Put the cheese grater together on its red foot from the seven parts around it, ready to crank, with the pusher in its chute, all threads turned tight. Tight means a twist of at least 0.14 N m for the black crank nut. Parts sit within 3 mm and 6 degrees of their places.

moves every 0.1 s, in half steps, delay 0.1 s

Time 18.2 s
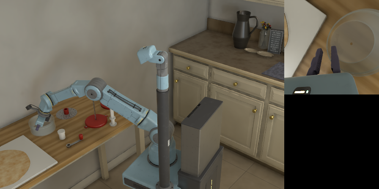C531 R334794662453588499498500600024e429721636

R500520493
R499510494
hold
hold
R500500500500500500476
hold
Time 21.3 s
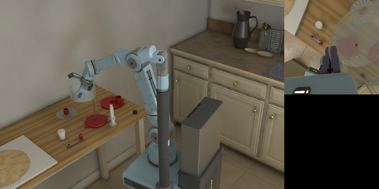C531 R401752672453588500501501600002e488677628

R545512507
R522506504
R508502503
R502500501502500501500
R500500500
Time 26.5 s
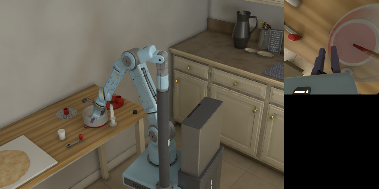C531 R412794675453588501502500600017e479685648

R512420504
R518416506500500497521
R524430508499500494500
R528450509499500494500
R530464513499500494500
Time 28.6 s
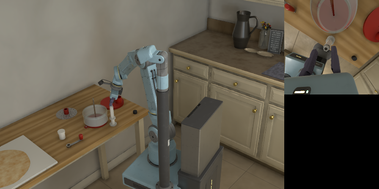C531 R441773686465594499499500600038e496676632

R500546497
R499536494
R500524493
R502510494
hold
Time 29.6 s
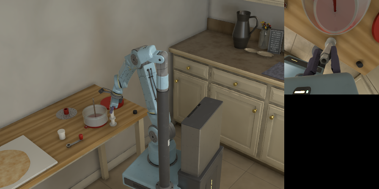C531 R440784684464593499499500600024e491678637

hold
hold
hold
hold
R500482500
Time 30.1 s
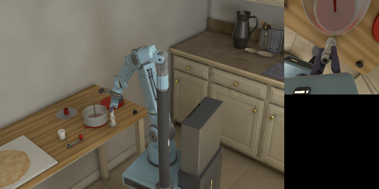C531 R440784684464593499499500600018e491678637

R498460499
R496434499500498500500
R490412503500494500500
R480404507500490500500
R466404512500488500500
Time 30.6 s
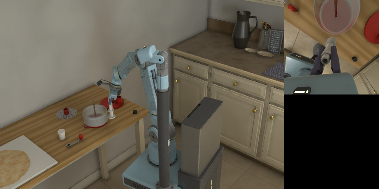C531 R439768685464593498496500600018e496676631

R451408515500482500500
R442414516500476500500
R437426520500474500500
R439436521499476502500
R451450515499480502500
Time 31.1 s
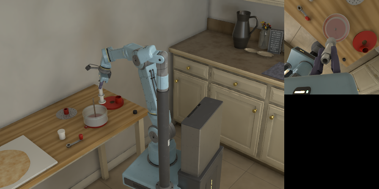C531 R425744690466594491477501597018e493676632

R467466510502486501500
R484482505502492501500
hold
hold
hold
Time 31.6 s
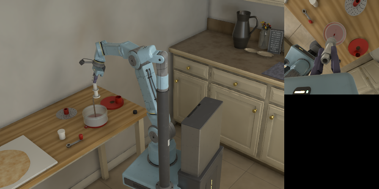C531 R419738692466593488468500595018e489678636

R492500504496500499500
R484502511492500497500
R474504518486500495500
R471502518484500495500e469524547
R477508517488500496500
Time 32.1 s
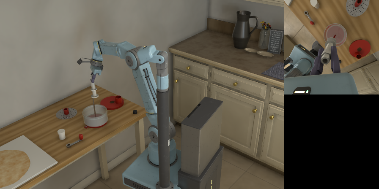C531 R415738694469593481468508594018e484681641

R487512510492500497500
R493512502496500499500
R498512503
R500512503
R499512502
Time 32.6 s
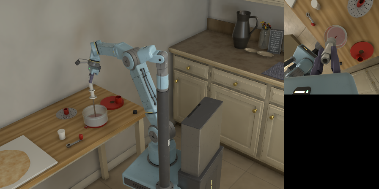C531 R412741696470593476468514594018e480684647

R499510502
R499510504
R500510503
R500510503
R500508503
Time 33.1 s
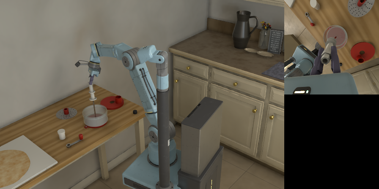C531 R411744697470592476469515594018e480685648

R500508503
hold
hold
hold
R501502498506500502500
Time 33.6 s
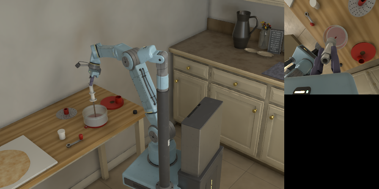C531 R412746696471592475469515594018e479685648

R502506494510500503500
R505508491515500504500
R506512489512500504500
R505516491510500503500
R503520492509500502500
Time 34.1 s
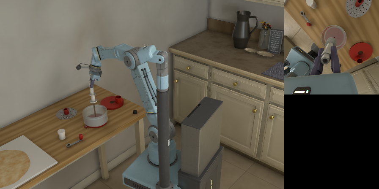C531 R412748694467593484468505595018e482683644

R502524494506500502500
R501532498
R500544500
R498554499501500498500
R500556500
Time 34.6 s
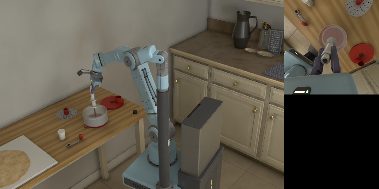C531 R413756693466593487468502595018e482682643

R500556500
R500556500
R500556500
R500550500500500500500
R500546500
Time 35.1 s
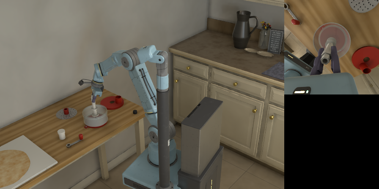C531 R413773693467593488468501595018e479685646

R500534500500500500500
R500524500
R502512501
R502504501500500500514
hold
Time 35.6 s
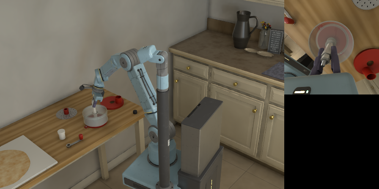C531 R413780693466593488468501595018e476687649

hold
hold
hold
hold
R496488505
R495476509
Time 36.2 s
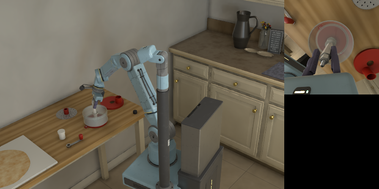C531 R413780693466593488468501595032e476687649

R497458508
R495442504500502500516
R484450508499504504500
R468470518498508509500
R449498534495514514500
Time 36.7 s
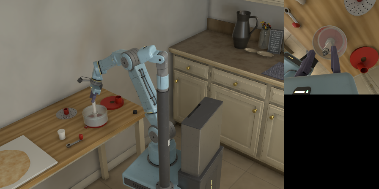C531 R410768696464593489470500595048e478685647

R433522542495518516500
R423538547497520520500e465540552
R421540547497520523500
R423542552497520520500
R421546550498520519500
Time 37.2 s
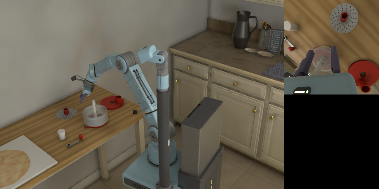C531 R391775708448585493487500599048e470694657

R422550549498518519500
R429552546501514516500
R434554543500512513500
R439552537501510511500
R455540529501508508500
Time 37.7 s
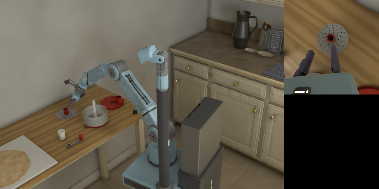C531 R371789720436577500501501600048e458710669

R470528520501506506500
R484514511
hold
hold
hold
R493510500502496501500
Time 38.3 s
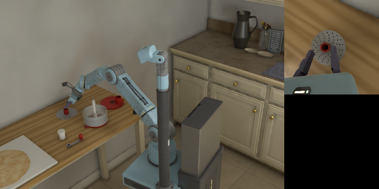C531 R366794724433575503505500600048e453718673

R487520497502492501500
R484532498500492500500
R484536498500492500500
R491534495
R496526495
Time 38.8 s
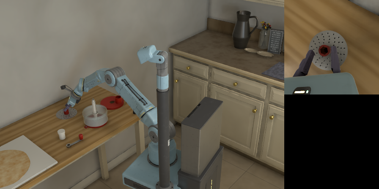C531 R362800723433574499499500600048e451724676

R500520493
R499516494
R500508497
hold
hold
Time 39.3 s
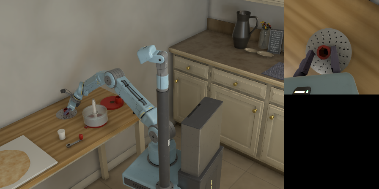C531 R362805722433574499498500600048e450726677

R500500500500500500460
R501500498500500500460
R501500498500500500460
R500500500500500500464
hold
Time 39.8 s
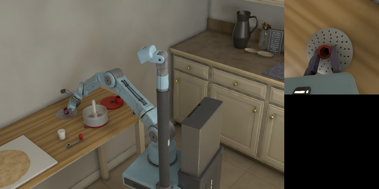C531 R362805722433574499498500600029e450726677

hold
hold
hold
R501482498
R505460496500498500500
R517432491500496500500
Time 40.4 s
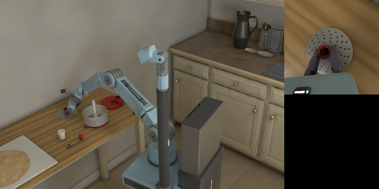C531 R362804722433574499498500600029e450725676

R532416484499494502500
R549414475499492502500
R563422468500488500500
R570424465500486500500
R574424463500486500500e568432474
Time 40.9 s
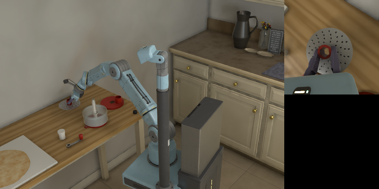C531 R372783716433574495492500600029e461709670

R572426462498486499500e568438471
R572426462498486499500
R574428463500486500500
R575432462500486500500
R582454459500486500500
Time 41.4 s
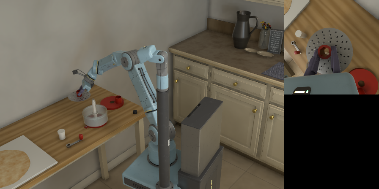C531 R392763706434574486479500598029e479692661

R579482460498486499500
R563504468498490499500
R543514477500494500500
R520510490
R507504498
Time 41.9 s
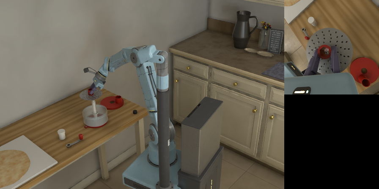C531 R410758697435574480470500595029e490683652

hold
hold
R502504497501500496500
R505508491502500491500
R503514487504500485500
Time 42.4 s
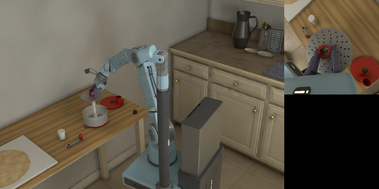C531 R411759696437575479469500595029e490683652

R501518488505500481500
R500518493505500484500
R500516497504500488500
R498516499
R498516499500500497500
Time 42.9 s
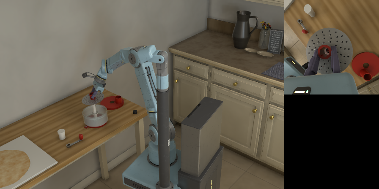C531 R412763694447583482469501595029e487683649

R498516499
R496514499
R497514500
R500512500
R504508501
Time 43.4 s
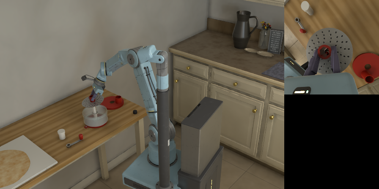C531 R411767694448584482469501595029e486684651

R509504502
R508504503500500503500
R505502504498500509500
R506500502496500512500
R503500502493500515500
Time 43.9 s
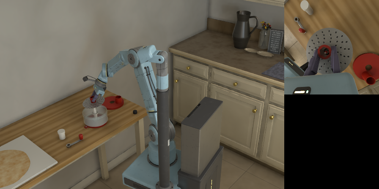C531 R412769694445582482469501595029e487684652

R502504501493500515500
R500504500496500515500
R500502500498500509500
hold
hold
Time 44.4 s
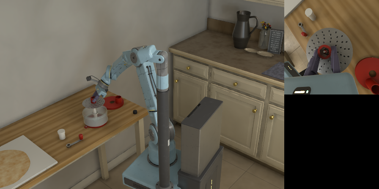C531 R412770694436574479469501595029e490685655

hold
R500514500
R500530500
R500546500
R500554500
